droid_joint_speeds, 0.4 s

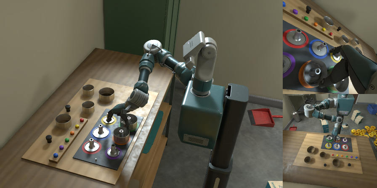R joints 97 38 -111 134 -132 89 -65, 429 -64 86, -1 -1 -100, 97 -24 -1, 96, tips 15 -10 124, 24 106 124, 6 106 125, -10 40 62, -21 39 58. Torso joints 696. Base. Camera 20 1081 1135, 21 -79 -58, -96 -28 4

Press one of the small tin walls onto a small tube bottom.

[0.09, 0.43, -0.04, -0.40, 0.01, -0.46, -0.64, 0.00, 0.000, 0.000, 0.000, 0.000, -0.007, 0.002, 0.000, -0.003, 0.000, 0.000, 0.000, 0.006, -0.001, -0.001, 0.003, 0.000, 0.000, 0.000, 0.000]
